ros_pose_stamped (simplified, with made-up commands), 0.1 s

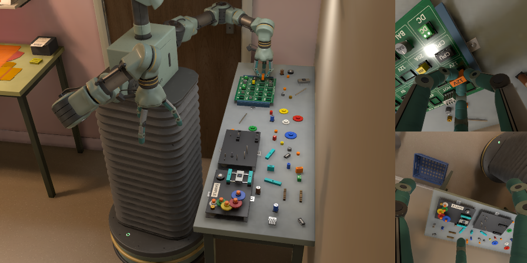R 285 -443 321, 0 0 -100, 0 100 0, 142, tips 0 -82 147, 71 41 147, -71 41 147. L 401 454 48, 1 -2 -100, -18 98 -2, 10, tips 0 13 147, 12 -7 146, -11 -6 147. Base. Camera 905 -1489 1164, -33 74 -59, 92 38 -4
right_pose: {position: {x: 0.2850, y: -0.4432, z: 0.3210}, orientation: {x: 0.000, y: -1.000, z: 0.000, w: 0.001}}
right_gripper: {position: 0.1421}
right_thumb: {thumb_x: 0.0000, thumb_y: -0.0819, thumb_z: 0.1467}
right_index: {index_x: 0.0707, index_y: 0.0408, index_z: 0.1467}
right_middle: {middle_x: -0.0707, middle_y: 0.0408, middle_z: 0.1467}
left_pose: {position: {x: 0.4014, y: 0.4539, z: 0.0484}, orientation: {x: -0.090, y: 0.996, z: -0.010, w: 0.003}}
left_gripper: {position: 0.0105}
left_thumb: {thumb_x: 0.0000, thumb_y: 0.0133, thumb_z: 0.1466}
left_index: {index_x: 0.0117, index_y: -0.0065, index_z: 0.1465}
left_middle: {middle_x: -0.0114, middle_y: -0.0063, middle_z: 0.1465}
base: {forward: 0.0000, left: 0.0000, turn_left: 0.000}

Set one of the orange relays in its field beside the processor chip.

right_pose: {position: {x: 0.2850, y: -0.4433, z: 0.3209}, orientation: {x: 0.000, y: -1.000, z: 0.000, w: 0.002}}
right_thumb: {thumb_x: 0.0000, thumb_y: -0.0818, thumb_z: 0.1467}
left_pose: {position: {x: 0.4008, y: 0.4538, z: 0.0437}, orientation: {x: -0.090, y: 0.996, z: -0.010, w: 0.004}}
left_gripper: {position: 0.0000}
left_thumb: {thumb_x: 0.0000, thumb_y: 0.0085, thumb_z: 0.1441}
left_index: {index_x: 0.0037, index_y: -0.0034, index_z: 0.1425}
left_middle: {middle_x: -0.0035, middle_y: -0.0032, middle_z: 0.1426}
